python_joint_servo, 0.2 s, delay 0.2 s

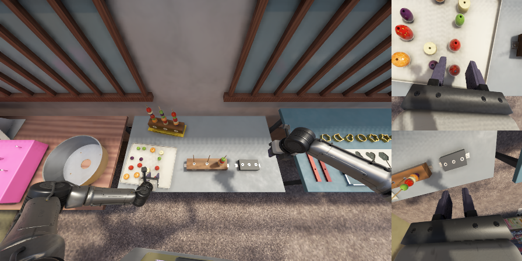R joints 69 66 -94 111 73 -71 48, 436 -355 318, 0 0 -100, 0 -100 0, 24. L joints 28 51 -104 103 -26 -58 -65, 293 279 72, 63 1 -78, 1 -100 0, 43. Torso joints 553. Base. Head 6 64. Camera 221 6 940, 43 4 -90, 10 -99 0
right.servo_j([1.205, 1.146, -1.646, 1.934, 1.273, -1.248, 0.842])
right.gripper.move(0.024)
left.servo_j([0.482, 0.891, -1.818, 1.792, -0.456, -1.008, -1.133])
left.gripper.move(0.043)
torso.move(0.553)
base.move(0.000, 0.000, 0.000)
head.move(0.101, 1.122)

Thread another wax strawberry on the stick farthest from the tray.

left.servo_j([0.466, 0.863, -1.814, 1.737, -0.472, -0.989, -1.112])
head.move(0.102, 1.122)
